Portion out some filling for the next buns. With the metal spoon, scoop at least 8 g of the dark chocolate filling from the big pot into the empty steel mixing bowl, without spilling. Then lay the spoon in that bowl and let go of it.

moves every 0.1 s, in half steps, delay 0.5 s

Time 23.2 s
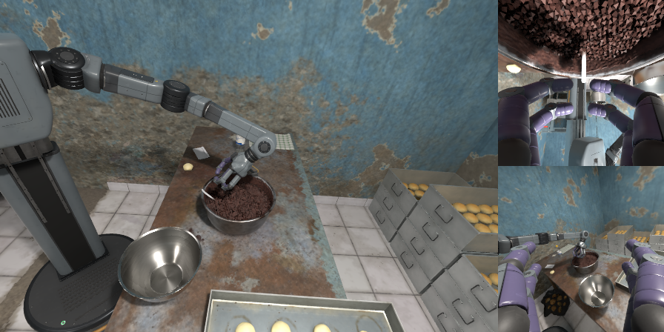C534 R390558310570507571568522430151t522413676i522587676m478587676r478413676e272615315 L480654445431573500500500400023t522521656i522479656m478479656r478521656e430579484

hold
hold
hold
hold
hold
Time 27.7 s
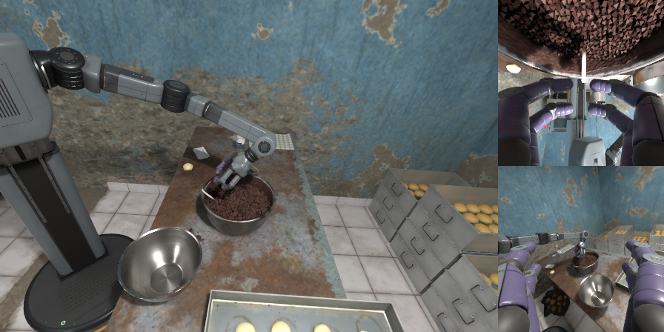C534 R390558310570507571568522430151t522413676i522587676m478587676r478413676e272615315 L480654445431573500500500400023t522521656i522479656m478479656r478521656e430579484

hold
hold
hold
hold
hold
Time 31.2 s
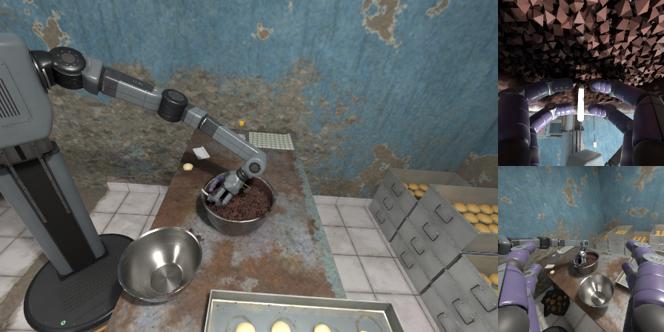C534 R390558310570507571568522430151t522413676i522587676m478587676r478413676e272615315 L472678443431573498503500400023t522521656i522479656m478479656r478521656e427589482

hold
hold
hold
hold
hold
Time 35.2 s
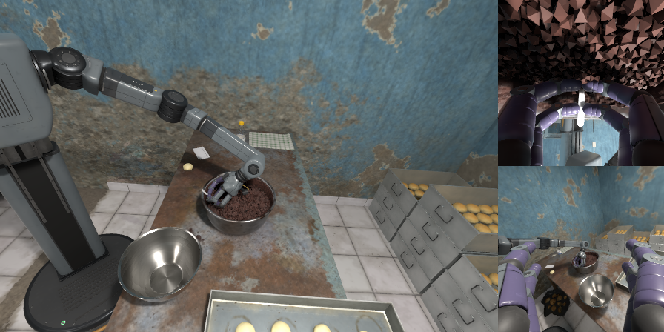C534 R390558310570507571568522430151t522413676i522587676m478587676r478413676e272615315 L472680443431573498503500400001t522511655i522491656m478489656r478513655e427589482

hold
hold
hold
hold
hold
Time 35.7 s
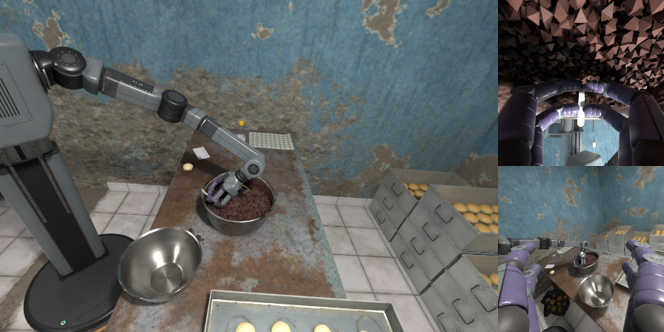C534 R390558310570507571568522430151t522413676i522587676m478587676r478413676e272615315 L472680443431573498503500400001t522511655i522491656m478489656r478513655e427589482

hold
hold
hold
hold
hold
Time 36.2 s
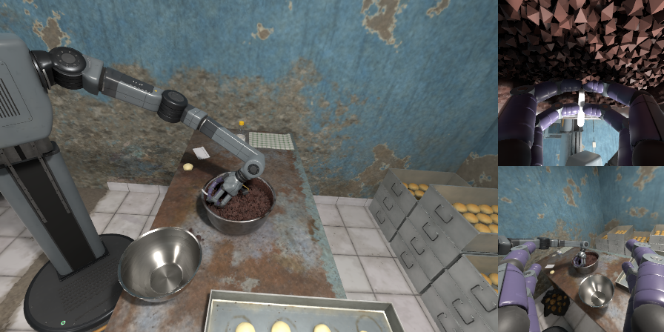C534 R390558310570507571568522430151t522413676i522587676m478587676r478413676e272615315 L471680443431573498503500400001t522511655i522491656m478489656r478513655e427589482

hold
hold
L494484500501500504500
L492464500500500508500
L494456500499500504500
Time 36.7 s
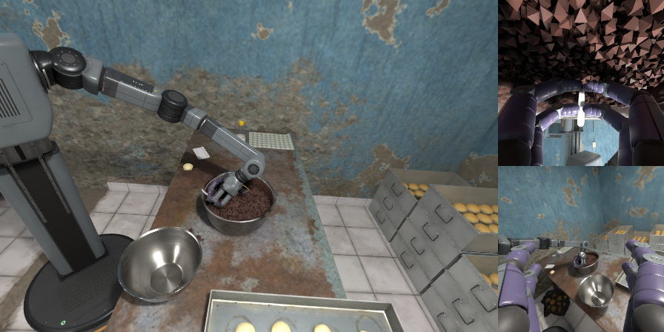C534 R390558310570507571568522430151t522413676i522587676m478587676r478413676e272615315 L471680443431573498503500400001t522511655i522491656m478489656r478513655e427589482

L498460499499500496500
L506476498500500485500m500505498r500495498
L515496500501500475500
L523510500502500470500
L531516498500500471500i500505497
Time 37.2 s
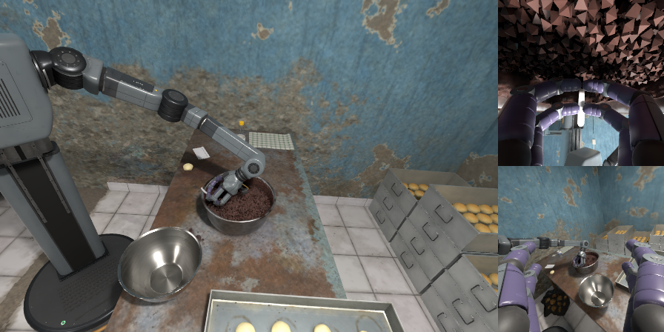C534 R391558310570507571568522430151t522413676i522587676m478587676r478413676e272615315 L471676443429570498503500400001t522511655i522491656m478489656r478513656e427588483

L532520495500500471500
L532522495500500469500
L532518495502500468500
L530512496502500468500
L528504494500500471500
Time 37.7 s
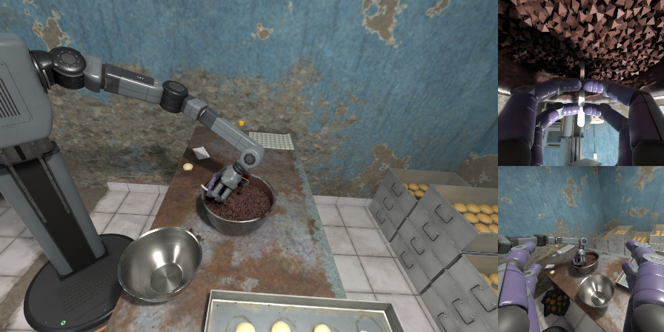C534 R390558310570507571568522430151t522413676i522587676m478587676r478413676e272615315 L473673443441581499503501400001t522511656i522491656m478489656r478513656e426582493

L525496493501500473500
L523478494501500473500
L519458493499500475500
L510440493500500479500
L499434490501500481500t500497498m500506497
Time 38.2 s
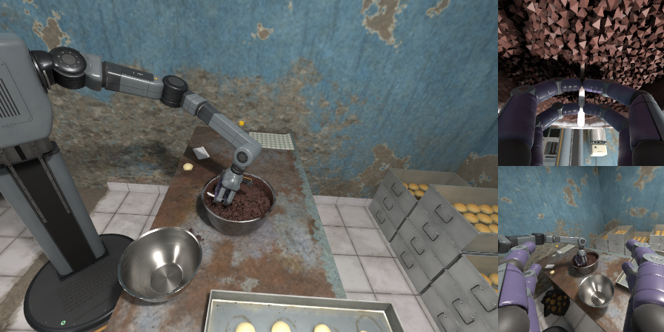C534 R390558310570507571568522430151t522413676i522587676m478587676r478413676e272615315 L483678441465594500503501400001t522511656i522491656m478489656r478513656e425579499

L490446486500500479500
L485462483502500477500
L486476485500500477500
L489482489500500484500
L492490494500500492500
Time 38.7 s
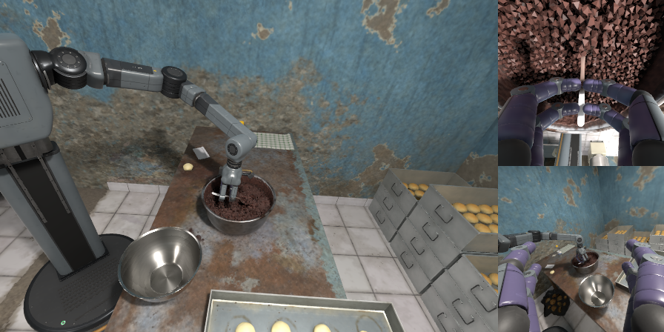C534 R390558310570507571568522430151t522413676i522587676m478587676r478413676e272615315 L489669439489599500503500400001t522511656i522491656m478489656r478513656e422568508

hold
hold
hold
hold
hold
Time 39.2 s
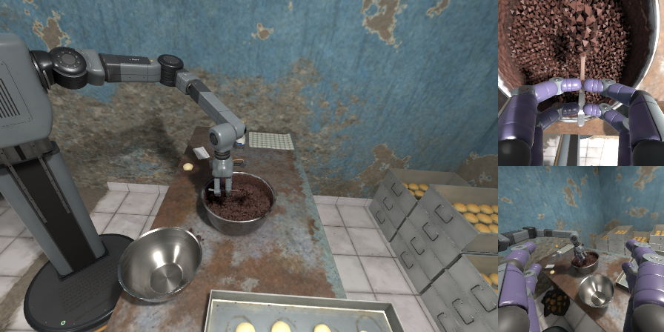C534 R390558310570507571568522430151t522413676i522587676m478587676r478413676e272615315 L486661436507600500503500400000t522511656i522491656m478489656r478513656e419561514

hold
hold
hold
hold
hold
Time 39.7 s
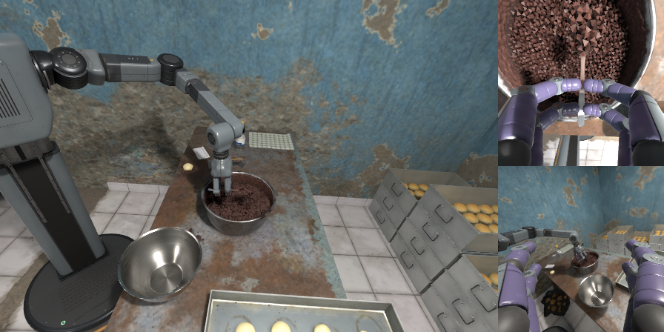C534 R391558310570507571568522430151t522413676i522587676m478587676r478413676e272615315 L486661436508600500503500400000t522511656i522491656m478489656r478513656e419561514

hold
hold
hold
hold
hold
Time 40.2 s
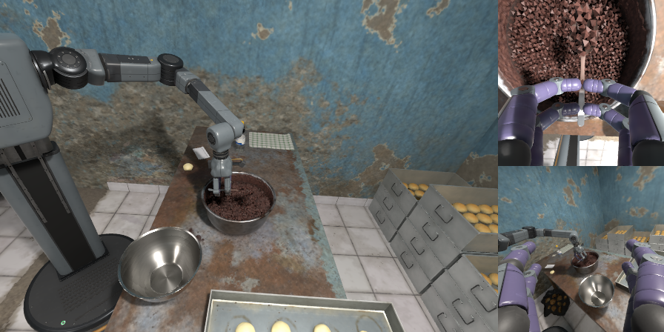C534 R390558310570507571568522430151t522413676i522587676m478587676r478413676e272615315 L486661436508600500503500400000t522511656i522491656m478489656r478513656e419561514

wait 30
L488500478502492499500
L476498457502484499500
L469498442500478500500
L467498434500476500500
L461498426500472500500
L456498417500468500500
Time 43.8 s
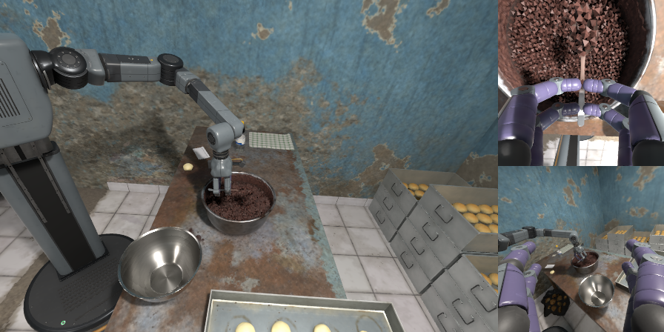C534 R390558310570507571568522430151t522413676i522587676m478587676r478413676e272615315 L486661435508600500504500400001t522511656i522491656m478489656r478513656e419561514

L457498412500466500500
L458498410500466500500
L458498410500466500500e523532440
L459498412500468500500
L464496415499468498500
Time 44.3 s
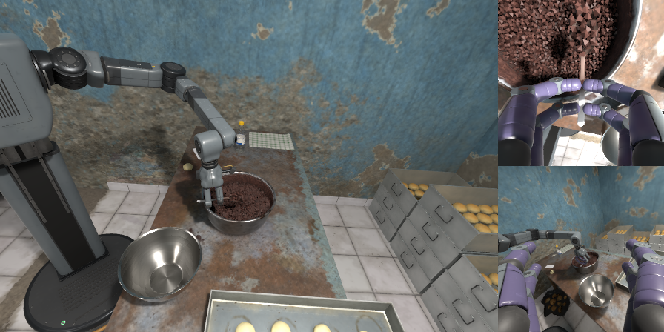C534 R390558310570507571568522430151t522413676i522587676m478587676r478413676e272615315 L476660418507600502527500404000t522511656i522491656m478489656r478513656e422567508

L464498417500466500500
L466498416500466500500
L466498416500466500500
L467498418499466498500
L468498422499466498500
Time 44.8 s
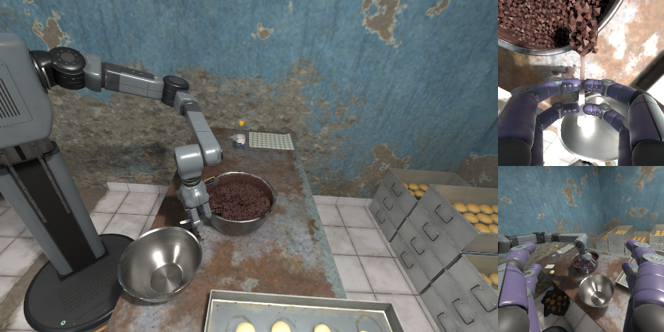C534 R390558310570507571568522430151t522413676i522587676m478587676r478413676e272615315 L465660394506600504556500417001t522511656i522491656m478489656r478513656e428577493

L470498423500466500500
L472498423498466501500
L471498425498466499500
L473496426499466498500
L472496429496466501500
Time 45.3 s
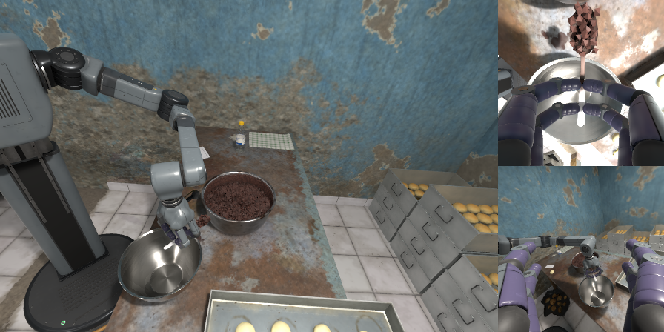C534 R390558310570507571568522430151t522413676i522587676m478587676r478413676e272615315 L455660371504600506579500439001t522511656i522491656m478489656r478513656e430586473

L473496433492468502500
L476490444484474502500
L480486458476480503500
L485486477468488503500
L490484493464494504500
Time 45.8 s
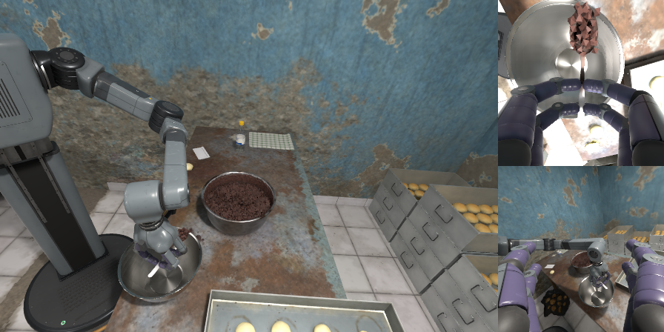C534 R390558310570507571568522430151t522413676i522587676m478587676r478413676e272615315 L447659351502600506595500468001t522511656i522491656m478489656r478513656e429590453

L492484502462498504500
L494488508464500504500
L495492512464502506500
L496494514462502506500
L499498517462500504500
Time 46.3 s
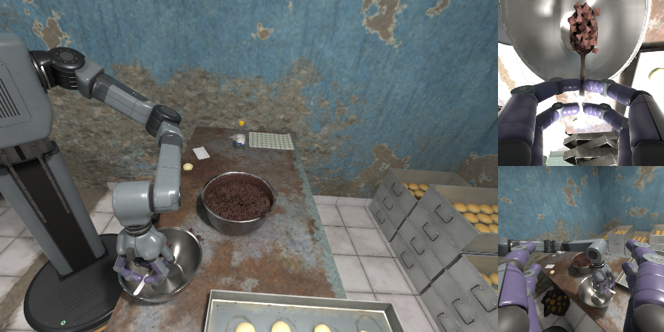C534 R390558310570507571568522430151t522413676i522587676m478587676r478413676e272615315 L442657338499599486599499488001t522511656i522491656m478489656r478513656e427594451

L500502521464500504500
L503506524464500504500
L503508526464500504500
L501508527462500504500
L502506529462500504500
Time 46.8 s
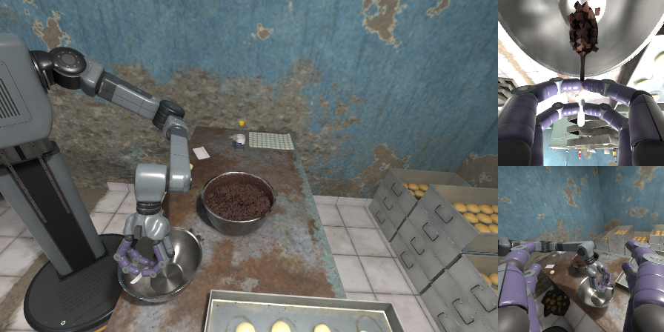C534 R390558310570507571568522430151t522413676i522587676m478587676r478413676e272615315 L440654339494588453599500488001t522511656i522491656m478489656r478513656e425597472

L502504531464502504500
L502502531464500504500e453524548
L502504531464500504500e445534542
L504504530464500504500e434550531
L505504526468498503500e431560519
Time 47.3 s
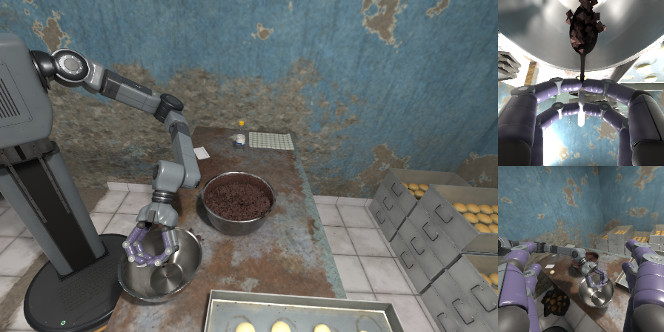C534 R390558310570507571568522430151t522413676i522587676m478587676r478413676e272615315 L440654345491567427599500488001t522511656i522491656m478489656r478513656e419598493

L502504520476498503500e436556509
L499502511486500502500e461536501
hold
L500500500
hold
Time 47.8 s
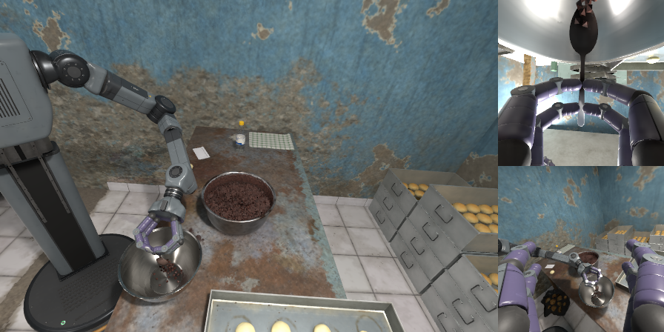C534 R390558310570507571568522430151t522413676i522587676m478587676r478413676e272615315 L442654353489540409599500488001t522511656i522491656m478489656r478513656e406605506

hold
hold
hold
hold
hold
